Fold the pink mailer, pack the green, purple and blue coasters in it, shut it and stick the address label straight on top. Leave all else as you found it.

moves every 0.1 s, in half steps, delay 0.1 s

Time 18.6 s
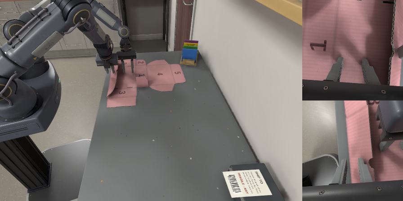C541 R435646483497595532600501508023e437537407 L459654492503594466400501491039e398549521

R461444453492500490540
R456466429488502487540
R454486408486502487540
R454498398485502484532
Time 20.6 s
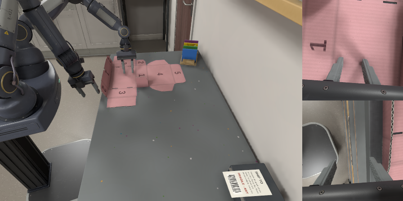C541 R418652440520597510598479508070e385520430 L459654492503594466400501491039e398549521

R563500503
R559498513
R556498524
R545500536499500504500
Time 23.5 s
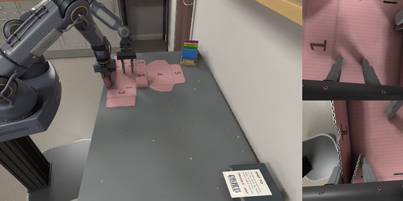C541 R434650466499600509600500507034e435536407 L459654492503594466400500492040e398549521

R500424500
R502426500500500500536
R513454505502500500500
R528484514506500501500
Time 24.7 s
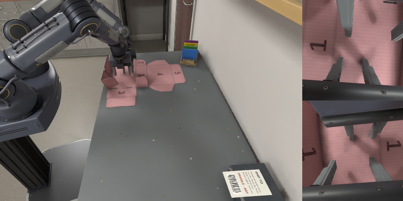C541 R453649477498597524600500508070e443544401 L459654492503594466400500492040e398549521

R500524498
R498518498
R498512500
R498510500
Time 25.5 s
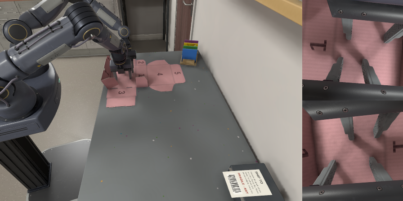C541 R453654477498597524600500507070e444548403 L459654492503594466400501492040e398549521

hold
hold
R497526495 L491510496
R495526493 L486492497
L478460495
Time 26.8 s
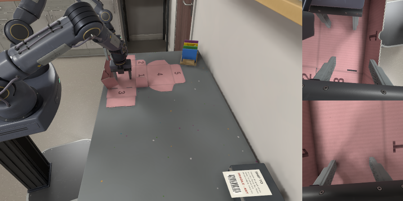C541 R453655477498597525600500507070e444548403 L440635500508596473401506492070e377526522

L409502560517498489500
L410502558516500491500
L412504557514500491500
L424518549512498490500
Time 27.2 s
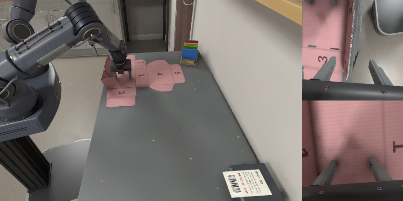C541 R453655477498597525600500507070e444548403 L419635514517598486402516492070e362518521

L441534538512498492500
L464556525
L481570512
L493564503502500500500
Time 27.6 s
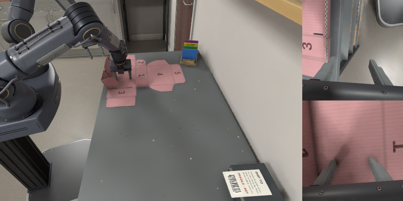C541 R453655477498597525600500507070e445548403 L408644521522597492403521492070e356518523

L502542498
L527520500
L553506503
L562498505
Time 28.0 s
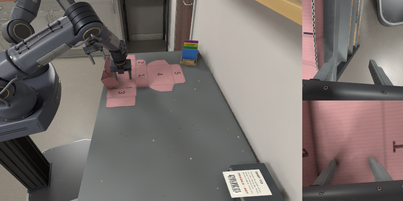C541 R453655477498597525600500507070e444548403 L410652521522597493403521493070e364524526

L561498503
L561498493
L560498480
L550500468499500504500
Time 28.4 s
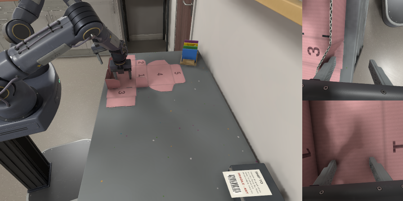C541 R453655477498597525600500507070e444548403 L424652521521597493402521493070e371527526

L541502460500500508492
L531504453500500510500
L523504450499500512478
L514504452499500516500
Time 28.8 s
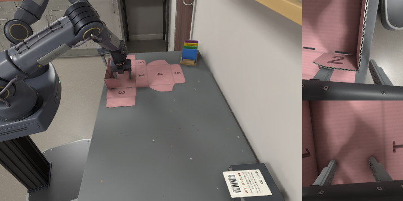C541 R453655477498597525600500507070e444548403 L432653513515599493401515492070e381529522

L508504453498500518466
L503502460499500516500
L500498463499500514485
L496496471
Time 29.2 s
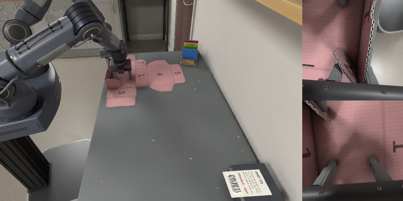C541 R453655477498597525600500507070e444548403 L434654505504600492400503492029e389530516

L495496474500500502490
L491496476500500500490
L495494476500500500494
L493496484
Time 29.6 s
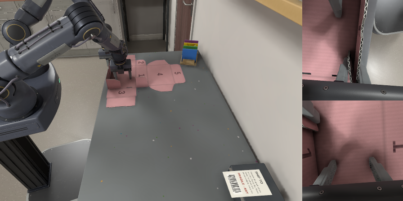C541 R453655477498597525600500507070e444548403 L432653500501600492400500492011e391529513

L496498491498500500497
hold
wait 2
L497498493500500500525
hold
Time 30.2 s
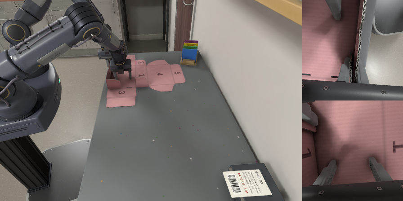C541 R453655477498597525600500507070e444548403 L432653499501600492400501492011e391528513

L497498493498502502500
hold
hold
hold
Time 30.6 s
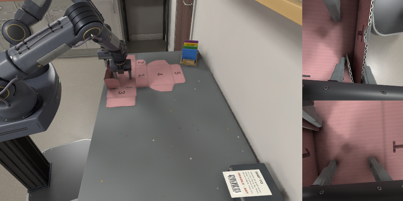C541 R453655477498597525600500508070e444548403 L432653498501600491400500493036e391528513

hold
L500492500
L500482500
L500458500
L498438500
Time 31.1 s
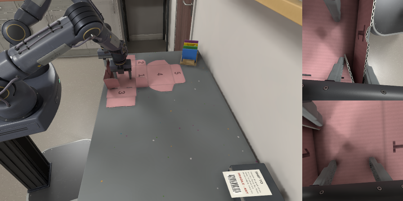C541 R453655477498597525600500508070e444548403 L432651498501600491400500493036e390527513

L498424500
L500426500500498500464
L505452507500490500500
L511482517502478502500
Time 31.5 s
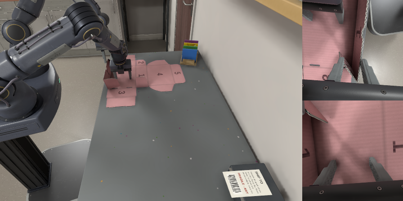C541 R453655477498597525600500508070e444548403 L432639498501600491400500492036e381519511

L520498531502460502500
L527500545502444502500
L531500554503434503500
L533500554503432503500
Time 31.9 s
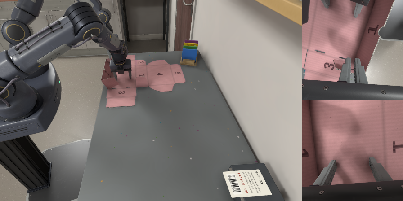C541 R453655477498597525600500508070e444548403 L436635505502600492406499465000e381519511

L535500555503430503500
L535500557503428503500
L535500557503430503500
L535498557503430503500
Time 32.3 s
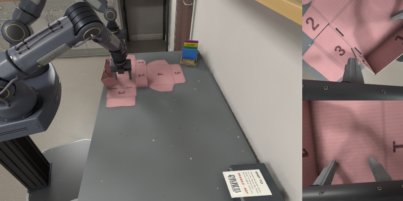C541 R453655477498597525600500508070e444548403 L443635517502600496435498424000e386522510

L533498554503432503500
L535500555503432503500
L540510550503438503500
L552522542502448502500
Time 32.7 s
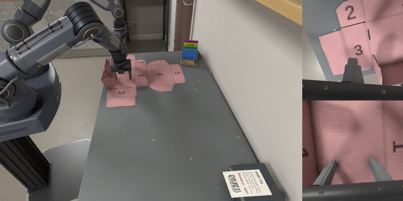C541 R453655477498597525600500508070e444548403 L450635527501600499474499403000e393527509

L571544530502466500500
L582564518502484500500
L574572508
L558566504
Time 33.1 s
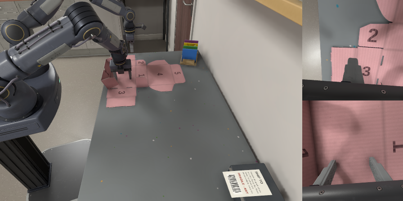C541 R453655477498597525600500508070e444548403 L465643536500600500507500400000e405542509

L533548501500500498500
L513530499
L501516496
L499510494
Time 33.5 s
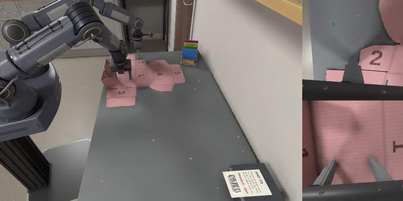C541 R453655477498597525600500508070e444548403 L473654536500600500508500400000e411556508

L499506494
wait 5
L500502498
hold
hold
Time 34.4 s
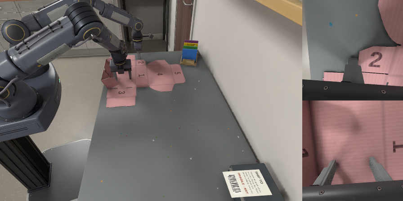C541 R453655477498597525600500508070e444548403 L473656536500600500508500400000e411557508

L500502490
L501500484
L501494484
L501484488
L501472486
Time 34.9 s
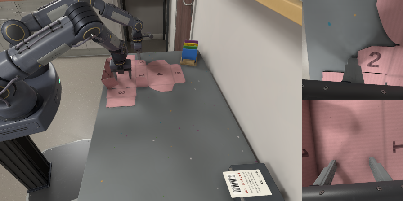C541 R453655477498597525600500508070e444548403 L473656535500600501508501400000e412556508

L500466482
L501460476
L501456465
L503456456
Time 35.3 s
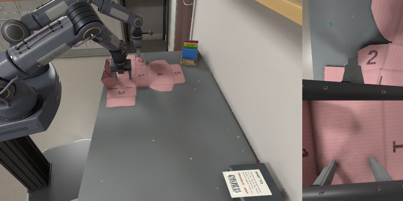C541 R453655477498597524600500508070e444548403 L473650534500600502508501400000e410551506

L504462446
L504470433
L506482426
L506492426
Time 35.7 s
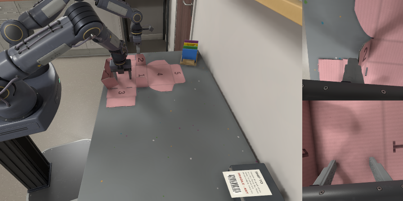C541 R453655477498597525600500507070e444548403 L474641526500600501508501400000e409543502

L505506421
L504526423
L504542435
L501558457
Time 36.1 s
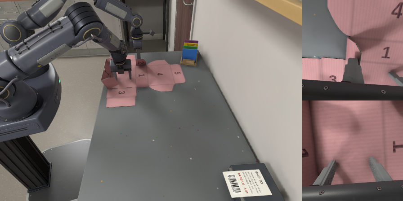C541 R453655477498597525600500507070e444548403 L475642508500600501508501400000e411540494

L499564477
L499544496
hold
L498488508
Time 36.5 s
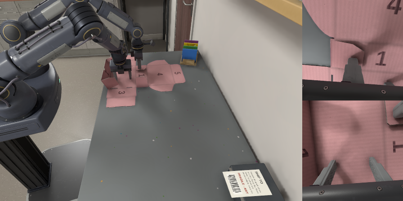C541 R453655477498597525600500507070e444548403 L476653502500600500508500400000e415546492

L498466518
L497446534
L496438548
L495440562
